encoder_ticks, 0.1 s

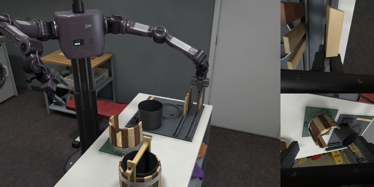R joints 117 41 -128 81 -57 55 73, 538 -184 1216, -19 53 -82, -86 32 40, 110. L joints 76 57 -121 27 -59 33 27, 436 678 988, 1 0 -100, 70 71 0, 9. Torso joints 923. Base. Camera 1727 -248 1778, -83 32 -45, 37 93 -1
3381,2518,595,2969,1396,2671,2877,110,2915,2700,672,2356,1373,2420,2353,9,923,0,0,2048

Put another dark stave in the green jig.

3380,2518,594,2968,1396,2672,2875,110,3001,2746,682,2482,1328,2335,2280,0,923,0,0,2048
